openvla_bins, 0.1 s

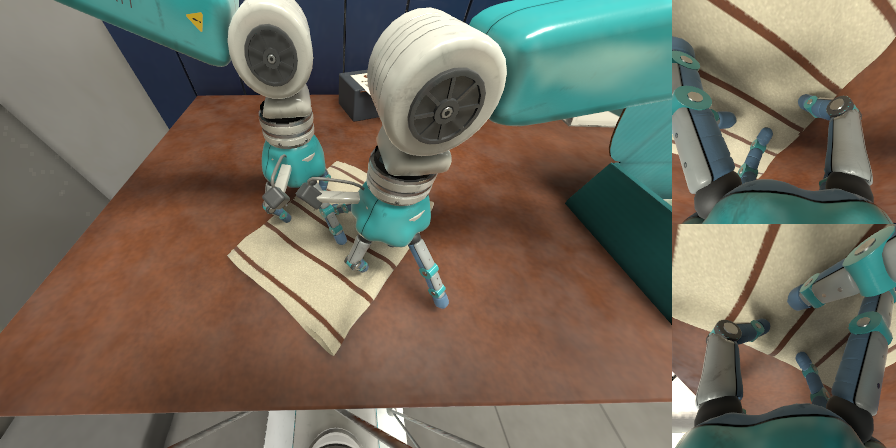R 60 40 316, 0 62 79, 75 -52 40, 45, tips 0 -29 123, 96 0 109, 0 29 123, -96 0 108. L -56 -29 369, 0 62 79, -75 52 -41, 45, tips 0 30 123, 96 0 108, 0 -29 123, -95 0 110. Base. Head 0 52. Camera 287, 0 -61 -79

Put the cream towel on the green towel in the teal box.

128 128 128 128 128 128 91 128 128 128 128 128 128 128 128 128 128 128 128 128 128 128 128 128 128 92 128 128 128 128 128 128 128 128 128 128 128 128 128 128 128 128 128
